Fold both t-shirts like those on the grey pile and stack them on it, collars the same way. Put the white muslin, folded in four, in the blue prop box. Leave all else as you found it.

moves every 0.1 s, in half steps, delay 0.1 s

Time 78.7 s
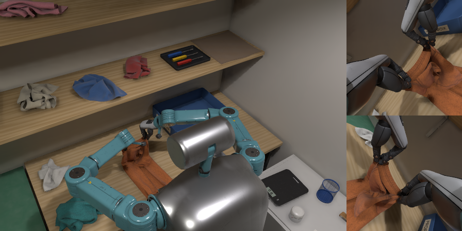C540 R475785543493599509413490548000t514539625i522549625m502550625e573737528 L450785524493599509525511404000t515461625i522449626m503454624e421736432

hold
hold
hold
hold
hold
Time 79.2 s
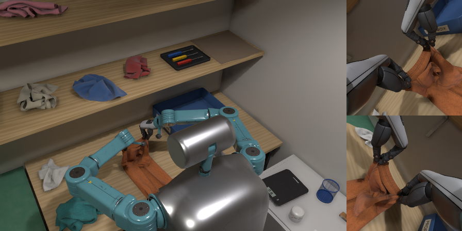C540 R475785543493599509413490548000t514539625i522549625m502550625e573737528 L450785524493599509525511404000t515461625i522449626m503454624e422736432

hold
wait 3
R510498492501500503500 L506500490502500501500
R517498480502500504500 L516498479503500502500
R523498475505500503500 L521498475502500504500
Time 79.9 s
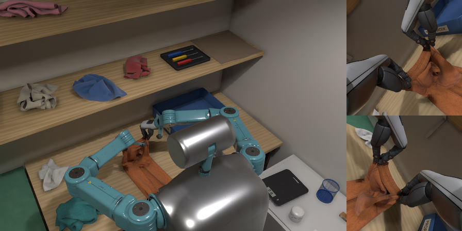C540 R476785542492599510413488548000t514539625i522549625m502550625e574737528 L451785522493599510525512404000t515461625i522449626m503454624e421736432

R522498473505500503500 L522498473504500505500
R523500475502500504500 L523500472505500503500
R523500472502500504500 L521502471505500503500
R525504471505500503500 L524506470504500505500
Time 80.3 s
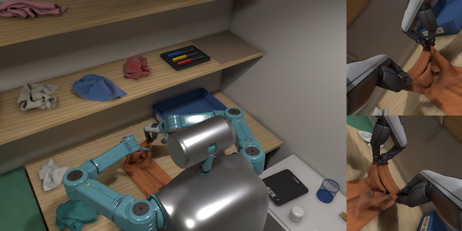C540 R481785537489599513413484547000t514539625i522549625m502550625e579738529 L455785517490599514525516404000t515461625i522449626m503454624e420737430

R527512469507500504500 L524512470504500505500
R525520468507500504500e523512498 L524518470505500503500e499510494
R524524470507500504500 L524524470507500504500
R524530470505500503500 L525530468506500506500
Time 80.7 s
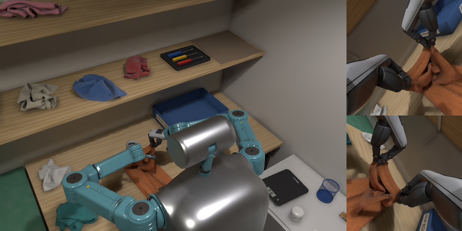C540 R486787530486597518414479546000t514539625i522549625m502550625e585741528 L460788510487598517524520405000t515461625i522449626m503454624e419739428

R524536470505500503500 L525534468506500506500
R524536470506500506500 L524536470507500504500
R524536470506500506500 L524536470507500504500
R524534470505500503500 L524534470504500505500
